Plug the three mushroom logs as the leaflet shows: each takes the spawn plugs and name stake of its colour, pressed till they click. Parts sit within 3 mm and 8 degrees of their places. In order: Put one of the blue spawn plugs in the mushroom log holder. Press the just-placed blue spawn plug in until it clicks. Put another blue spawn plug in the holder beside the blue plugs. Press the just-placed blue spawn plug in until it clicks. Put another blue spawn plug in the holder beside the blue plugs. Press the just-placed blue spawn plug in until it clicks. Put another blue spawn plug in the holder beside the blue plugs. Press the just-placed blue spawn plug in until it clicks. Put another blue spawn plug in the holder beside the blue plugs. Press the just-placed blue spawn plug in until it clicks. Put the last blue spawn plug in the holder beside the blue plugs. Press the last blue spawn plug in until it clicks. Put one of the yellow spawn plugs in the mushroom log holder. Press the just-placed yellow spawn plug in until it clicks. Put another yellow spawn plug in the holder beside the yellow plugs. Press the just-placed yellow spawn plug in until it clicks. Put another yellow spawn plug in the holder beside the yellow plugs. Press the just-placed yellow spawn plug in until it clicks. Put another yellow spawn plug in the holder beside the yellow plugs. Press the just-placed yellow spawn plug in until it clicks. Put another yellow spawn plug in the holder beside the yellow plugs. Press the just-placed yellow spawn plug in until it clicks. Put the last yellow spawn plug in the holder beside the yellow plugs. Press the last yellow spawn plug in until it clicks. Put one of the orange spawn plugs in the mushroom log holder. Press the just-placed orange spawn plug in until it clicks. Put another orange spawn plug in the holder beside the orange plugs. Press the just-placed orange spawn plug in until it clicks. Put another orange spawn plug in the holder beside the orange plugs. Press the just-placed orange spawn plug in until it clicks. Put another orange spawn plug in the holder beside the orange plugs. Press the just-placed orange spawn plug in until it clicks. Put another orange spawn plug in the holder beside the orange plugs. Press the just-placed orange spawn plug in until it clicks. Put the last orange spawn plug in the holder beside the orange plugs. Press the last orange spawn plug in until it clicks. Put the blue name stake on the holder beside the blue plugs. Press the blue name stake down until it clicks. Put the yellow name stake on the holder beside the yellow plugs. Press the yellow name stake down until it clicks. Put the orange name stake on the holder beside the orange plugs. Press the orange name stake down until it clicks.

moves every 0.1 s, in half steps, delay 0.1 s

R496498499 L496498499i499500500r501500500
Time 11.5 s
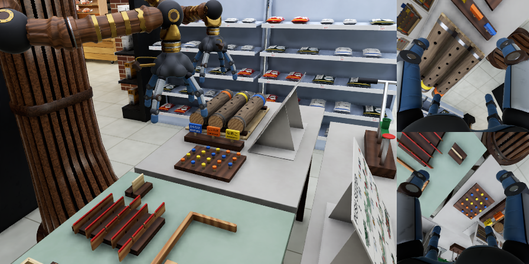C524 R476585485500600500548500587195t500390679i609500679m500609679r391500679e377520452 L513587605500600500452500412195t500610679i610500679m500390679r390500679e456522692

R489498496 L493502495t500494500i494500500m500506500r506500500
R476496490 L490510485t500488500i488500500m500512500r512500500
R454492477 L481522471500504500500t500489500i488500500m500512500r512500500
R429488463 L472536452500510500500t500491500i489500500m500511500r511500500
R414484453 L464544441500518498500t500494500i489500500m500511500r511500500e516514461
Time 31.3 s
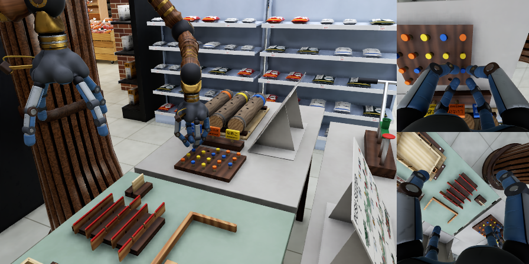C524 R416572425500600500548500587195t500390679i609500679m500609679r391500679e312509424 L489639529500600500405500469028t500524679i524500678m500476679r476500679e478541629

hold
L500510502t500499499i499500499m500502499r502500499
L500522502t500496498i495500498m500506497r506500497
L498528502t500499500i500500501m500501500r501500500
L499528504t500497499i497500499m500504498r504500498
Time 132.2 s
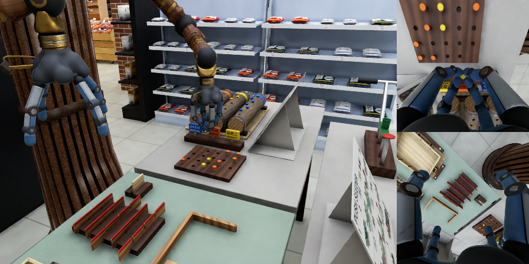C524 R416572425500600500548500587195t500390679i609500679m500609679r391500679e312509424 L507625546501600499405500469010t500515679i515500679m500486680r485500678e481534648

L538466597e500468575
L538470599e495468572
L540472601e493466570
L540476601e491466568
L538480601e488466565
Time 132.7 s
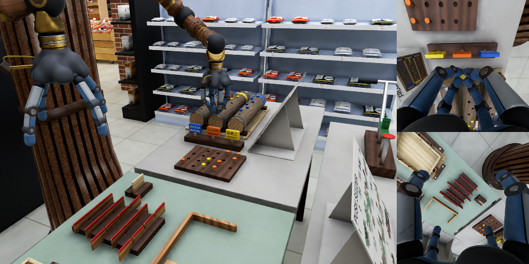C524 R416572425500600500548500587195t500390679i609500679m500609679r391500679e312509424 L516617570501600499405500469010t500515679i515500679m500486680r485500678e478527666

L538484601e485466561
L538488601e485466557
L540492601e484468553
L538496601e481470548
L538500601e481472544
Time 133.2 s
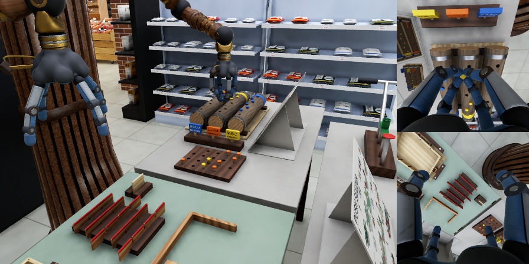C524 R416572425500600500548500587195t500390679i609500679m500609679r391500679e312509424 L526613597500600500405500469010t500515679i515500679m500486679r485500678e473518684

L539504603502500500500e482474539
L535512596e483480531
L532518588e485486523
L525526567e490496512
L518530548e494504503
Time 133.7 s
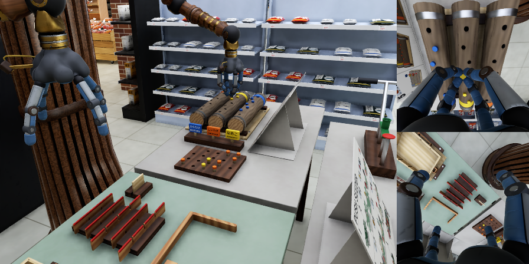C524 R416572425500600500548500587195t500390679i609500679m500609679r391500679e312509424 L536616624500600500405500469010t500515679i515500679m500486679r485500678e467511694

L508526525e499506496
L501518508
L498510500
hold
hold
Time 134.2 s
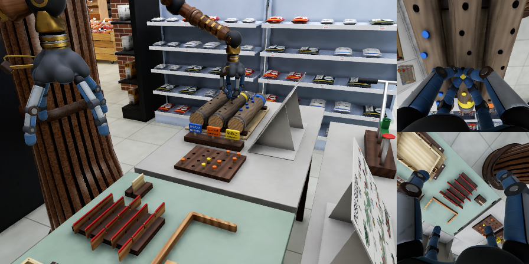C524 R417572425500600500548500588195t500390679i609500679m500609679r391500679e312509424 L539622630500600500405500469010t500515679i515500679m500486679r485500678e466513694

hold
hold
L498498500
L498498498
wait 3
L498506500
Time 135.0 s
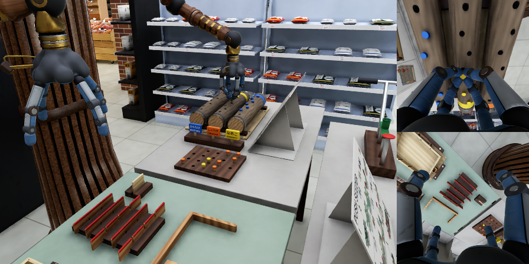C524 R417572425500600500548500587195t500390679i609500679m500609679r391500679e312509424 L539622630500600500405500469010t500515679i515500679m500486679r485500678e466513694

L498516500
L498518500
L498516502
L498512500t500490495m501513493
L498510500
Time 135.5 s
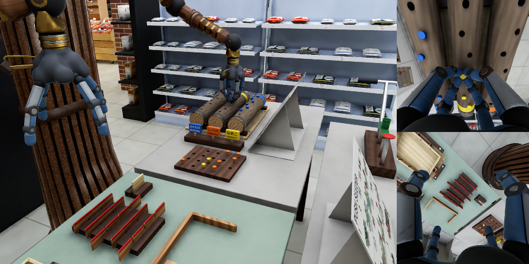C524 R416572425500600500548500588195t500390679i609500679m500609679r391500679e312509424 L539626630500600500405500469010t500515679i515500679m500486679r485500678e466515692

L498508500
hold
hold
hold
L498500500t500495498i494500497m501507497r505500498
L498496500t500499500i499500500m500501500r501500500
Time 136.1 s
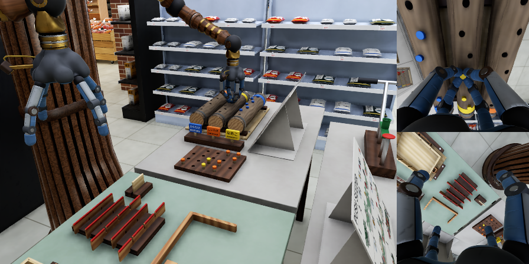C524 R417572425500600500548500588195t500390679i609500679m500609679r391500679e312509424 L539627630500600500405500469009t500515679i515500679m500486680r485500678e466515692

L498492500t500501500i501500500m500499500r499500500
L498488500t500502499i501500499m500499499r499500499
L498482500t500502499i502500499m500498499r498500499
L498480500t500496498i496500498m500506497r503500498
L498482500t500491496i490500495m500513494r510500495
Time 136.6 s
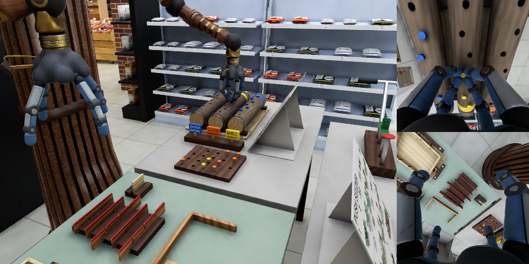C524 R417572425500600500548500587195t500390679i609500679m500609679r391500679e312509424 L539625630500600500405500469014t500517679i517500678m500483679r483500678e466514693

L498486502t500487494i483500491m500519490r516500492
Lt500498501i499500502m500502501r501500502
Lt500499502i500500502m500501502r500500503
L498502500t500498502i498500502m500502502r501500502
Lt500495500i495500500m500505500r505500500
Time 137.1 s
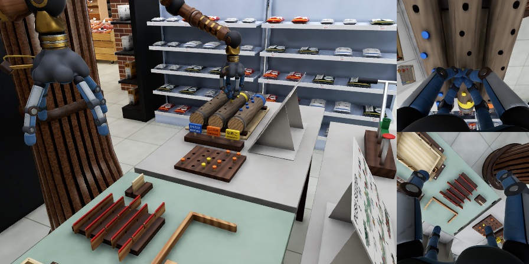C524 R417572425500600500548500587195t500390679i609500679m500609679r391500679e312509424 L539623630500600500405500469004t500512679i513500679m500489680r486500679e466514694

L498502500t500494499i494500499r506500499
L498504500i493500498m500505498r507500499
L498508500t500494497i492500496m500509496r507500496
L498512500t500493496i491500495m500510495r508500495e505500495
L498514500t500491495i488500493m500513493r511500493
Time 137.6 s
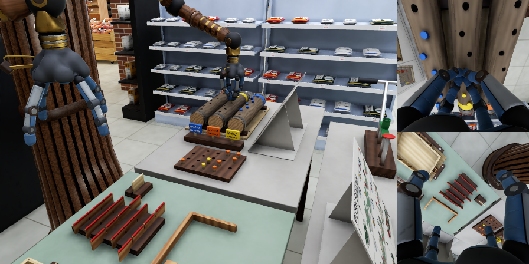C524 R416572425500600500548500587195t500390679i609500679m500609679r391500679e312509424 L539624630500600500405500469001t500511681i512500681m500489681r488500681e466514693

L498516500t500487493i483500490m500518490r516500491
L496522501t500491495i488500494m500514494r511500494
L496524501i487500493m500513493r512500494
L498520500t500490495i486500493m500514492r513500493
Lt500491495i488500494m501513494r511500494
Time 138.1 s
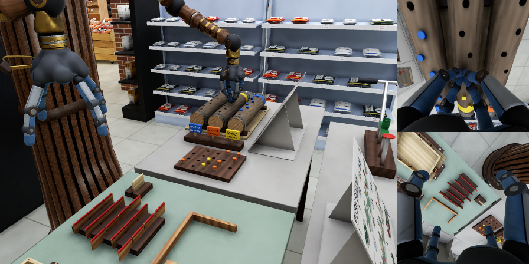C524 R416572425500600500548500588195t500390679i609500679m500609679r391500679e313509424 L539626630500600500405501469000t500510680i511500680m499491681r488500680e466515692

hold
hold
L496502501
L496488499i489499494m500512494
L494474489t500496497i494500495m500506495r505499496
L488464474t500506498i505500497m500494497r495499498
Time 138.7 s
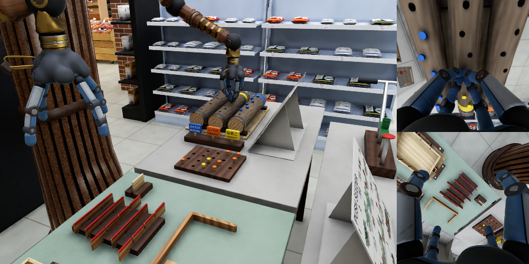C524 R417572425500600500548500588195t500390679i609500679m500609679r391500679e313509424 L539624629500600500405500469000t500510680i512500681m500491681r488501680e466514693

L479468445t500513499i512500498m500485498r489499499e517496489
L473476417t500513499i512500499r489499499e526506474
L468486402m500489500r491500501e528518461
L470494397e529524453
L468498398e528526447
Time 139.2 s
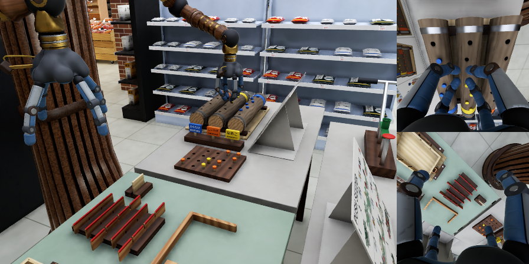C524 R416572425500600500548500587195t500390679i609500679m500609679r391500679e312509424 L533618610500600500405500469027t500524679i523500678m500477679r477500679e470515689

L468500398e527526443
L468502400e527528439
L468502400e526528435
L469502404e526526435
L471504407e524524433
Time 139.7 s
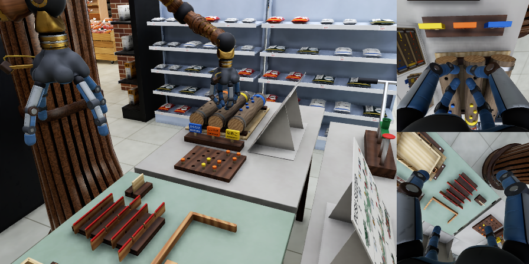C524 R416572425500600500548500587195t500390679i609500679m500609679r391500679e312509424 L525619582500600500405500469029t500524679i524500679m500476679r476500679e478523673

L472514411e519526430
L472522409e515528427
L469526408e512528421
L469524406e511526417
L469524404e511522413
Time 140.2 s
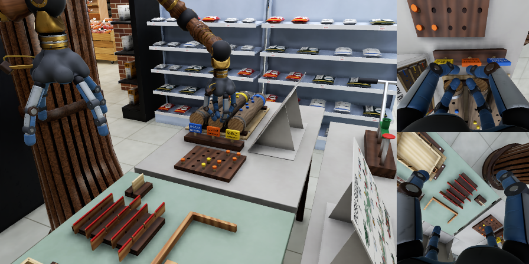C524 R416572425500600500548500587195t500390679i609500679m500609679r391500679e312509424 L518624556500600501405500469029t500524679i524500679m500476679r476500679e483530654

L468526402e508520412
L470524401e506516410
L469524404e504512408
L471524405e502508409
L472524409e500506409
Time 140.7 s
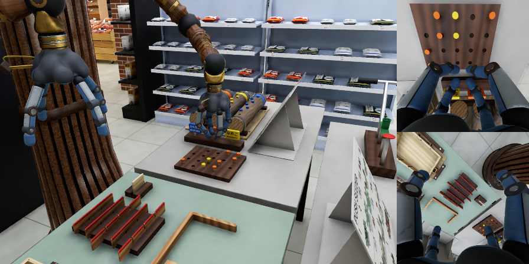C524 R416572425500600500548500587195t500390679i609500679m500609679r391500679e312509424 L510631529499600501405500469029t500524679i524500679m500476679r476500679e485535629

L475520421e497502419
L480516434e496498434
L487512454
L492510473
L496510488
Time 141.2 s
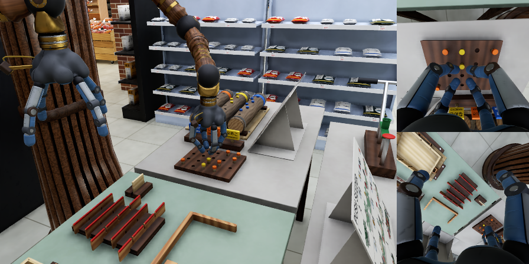C524 R416572425500600500548500588195t500390679i609500679m500609679r391500679e312509424 L505637510500600501405500469029t500524679i524500679m500476679r476500679e485535608

L498512498
L500508502
hold
hold
L500510502t500498500i498500500m500501500r502500500
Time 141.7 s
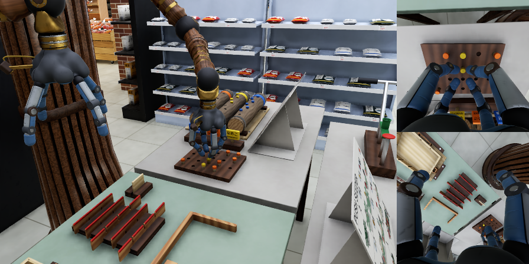C524 R416572425500600500548500587195t500390679i609500679m500609679r391500679e312509424 L504639509500600501405500469029t500524679i524500679m500476679r476500679e484536606

L500522502t500497499i496500498m500504498r505500498
L498528502t500499500i499500500m500501500r502500500
L498528502t500498499i497500499m500504499r504500498
L501520504t500499501i500500501m500500501r501500501
L501510504t500497501i497500501m500504501r504500501
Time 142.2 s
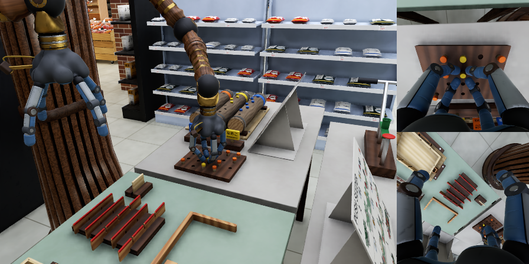C524 R416572425500600500548500587195t500390679i609500679m500609679r391500679e312509424 L504645509500600501405500469023t500522678i522500678m500479678r479500678e482537604

Lt500497501i497500501r503500501
L498500502t500495500i496500500m500505500r505500500
Lt500495500i495500500m500506500r506500500
Lt500495500i495500500m500506500r506500500
Lt500495500i495500500m500506500r506500500
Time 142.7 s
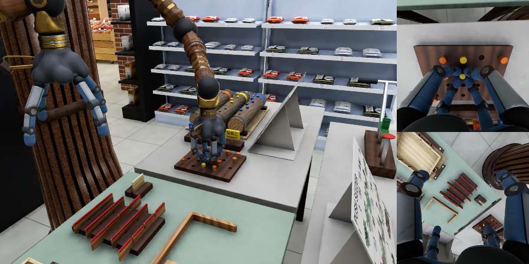C524 R416572425500600500548500588195t500390679i609500679m500609679r391500679e312509424 L505646509500600500405500469012t500516680i517500679m500484680r485500680e482537603

Lt500497498i497500498m500505497r504500497
L498492502t500495496i492500495m500509494r509500494e508492499
L498478502t500492494i488500492m500513491r513500491
L501466504
L501466504
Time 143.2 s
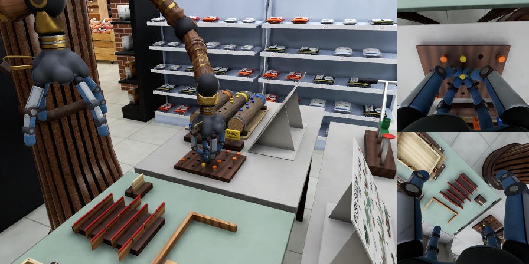C524 R416572425500600500548500587195t500390679i609500679m500609679r391500679e312509424 L504643509500600500405500469010t500515678i516501678m500485679r486500679e483537604

L502468516
L506470538
L514468563e510496561
L519464584e509494582
L523460598e506492592
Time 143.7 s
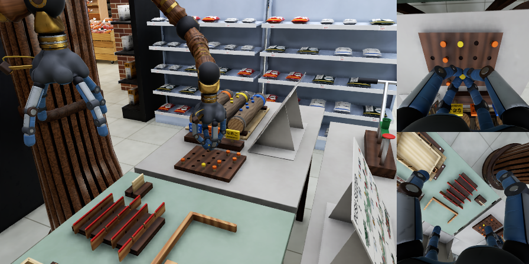C524 R416572425500600500548500587195t500390679i609500679m500609679r391500679e312509424 L507634518501600500405501469010t500515678i516501678m500485679r486500679e484536615

L522460604500500502500e503490595
L522458604e500486591
L522460604e498482587
L522462602e497478585
L524462603e495474584
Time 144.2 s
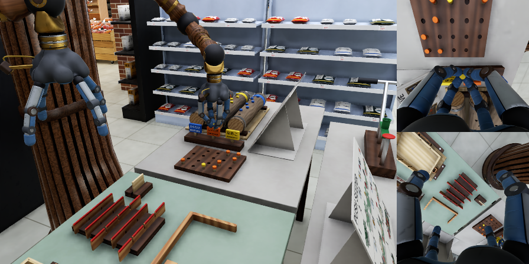C524 R416572425500600500548500587195t500390679i609500679m500609679r391500679e312509424 L513622548501600499405500469010t500515678i516501678m500485679r486500679e483532647

L525464605e493472582
L525466607e488470581
L525472607e486468579
L525476607e482468576
L525482609e479468572
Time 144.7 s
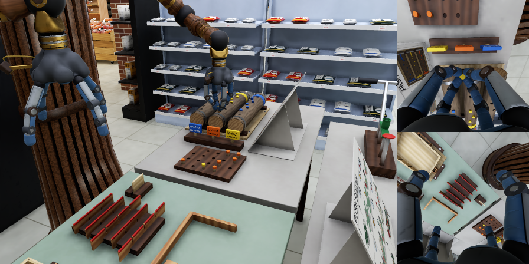C524 R416572425500600500548500587195t500390679i609500679m500609679r391500679e312509424 L519615574501600499405500469010t500515678i516501678m500485679r486500679e479526667

L525490609e476468569
L525498609e473470563
L525502609e471470559
L523508606e470474551
L522516600e470478543
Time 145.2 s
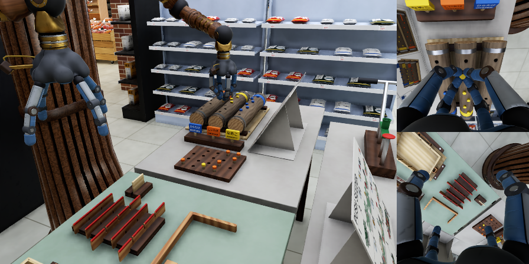C524 R416572425500600500548500587195t500390679i609500679m500609679r391500679e312509424 L526614606500600499405500469010t500515678i516501678m500485679r486500679e469516689

L518524586e476486530
L514530565e482496517
L508528539e491502506
L503524518
L499514506
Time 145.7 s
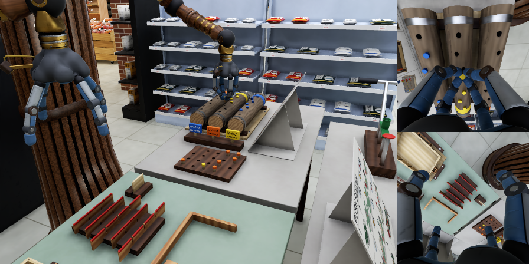C524 R417572425500600500548500587195t500390679i609500679m500609679r391500679e312509424 L529621621500600500405500469010t500515678i516501678m500485679r486500679e464515694

hold
L496500501
hold
hold
L498508500
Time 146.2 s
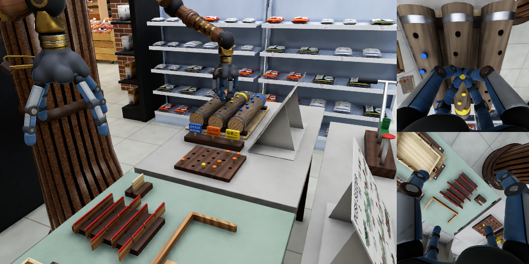C524 R416572425500600500548500588195t500390679i609500679m500609679r391500679e312509424 L529622621500600500405500469010t500515678i516501678m500485679r486500679e463515694

L498516502
L498518502
L500516502
L500512500
L498510500t500494497i491499496m500510495r510500495
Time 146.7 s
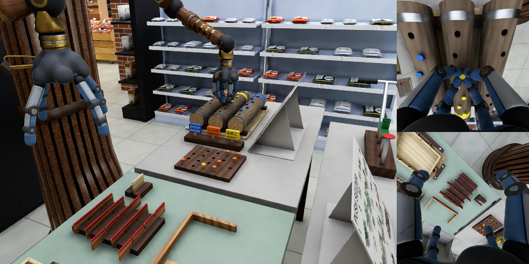C524 R416572425500600500548500587195t500390679i609500679m500609679r391500679e312509424 L529626621500600500405500469010t500515678i516501678m500485679r486500679e463517692

Lt500493497i490499495m500511494r511500494
Lt500492496m500512493r512500493
hold
Li489500494
Lt500494497i492500496m500509495r509500495
Lt500498499i497500499m500503499r503500499
L498498502t500501500i501500500m500499500r499500500
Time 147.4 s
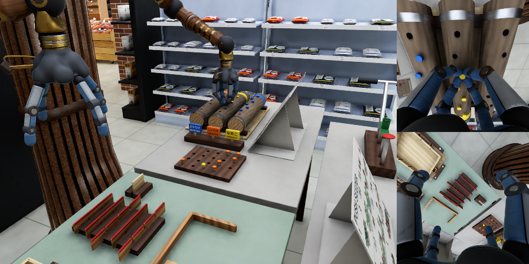C524 R416572425500600500548500587195t500390679i609500679m500609679r391500679e312509424 L529627621500600500405500469011t500515679i516500679m500485679r486500679e463518692

L498492502t500501500i501500500m500499500r499500500
L498488502t500502500i502500500m500498500r498500500
L500482500t500502499i502500499m500498499r498500499
L498480500t500499500i499500500m500504500r503500500
L498482500t500499500i500499500m500505500r505500500
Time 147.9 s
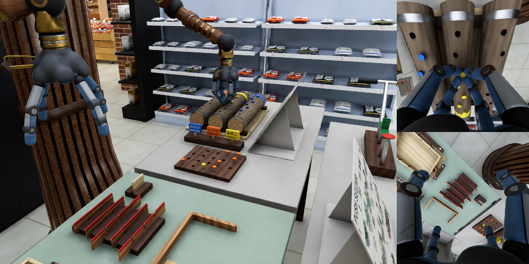C524 R417572425500600500548500587195t500390679i609500679m500609679r391500679e312509424 L530624621500600500405500469015t500518679i519500678m500483679r484500679e463517693

L498486500t500501500i501500500
Li501500500m500506500r506500500
L498500500m500506499r506500499
Lm500506499r506500499
L498502500t500497499i496500498m500506497r505499497
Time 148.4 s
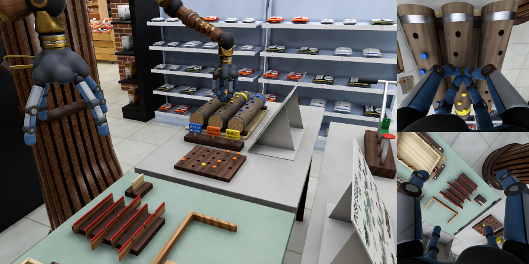C524 R416572425500600500548500587195t500390679i609500679m500609679r391500679e312509424 L529623621500600500405500469010t500519679i519500679m501489680r490501680e463516693

L498502502t500492497i489500495m499511493r511498493
L498504502t500496500i496500500m498504499r504498499
L498508502t500497501r503498500e508500497
L498512500t500497501i498499502
L498514500t500495500i496499501m499504499r503499499
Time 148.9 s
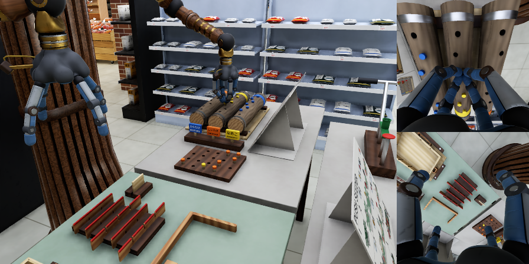C524 R416572425500600500548500587195t500390679i609500679m500609679r391500679e312509424 L530624621500600500405500469006t500515680i516501679m502490681r491501680e464516693

L498518498t500493499i494499499m499504498
L498522498t500493499i493499499
L498524498t500492499i492499499
Lt500494498i494499499
L498516500t500492495i490499494m499512494r511500494
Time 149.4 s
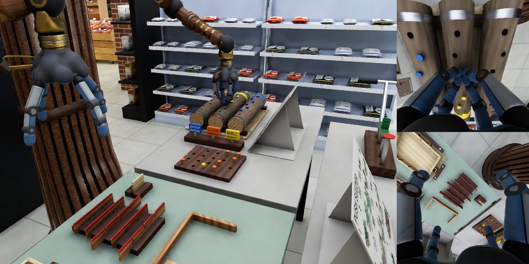C524 R416572425500600500548500588195t500390679i609500679m500609679r391500679e313509424 L529626621500600500405500469003t500512682i512500682m501489681r490500681e464517692

Lt500492494i490500493m499513493
Lt500490494i489500493m499516495r514500496
L498514498t500490495r514500496
L498502498r514499496
L497492496m498513493r512499494
